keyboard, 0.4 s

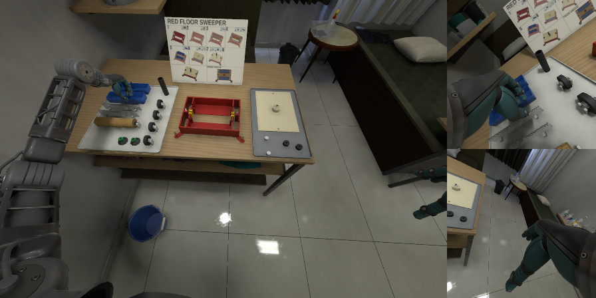R 481 368 79, 0 100 -1, 58 1 81, 96, tips 15 -12 123, 21 106 124, 4 106 125, -13 107 122. L -457 500 560, 0 100 0, -9 0 -100, 17, tips 15 -31 125, 23 -63 125, 6 -62 125, -10 -40 66. Base. Head 19 61. Camera 1445, 0 88 48, 100 0 0

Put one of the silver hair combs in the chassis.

L> a61 f25 w9 q1
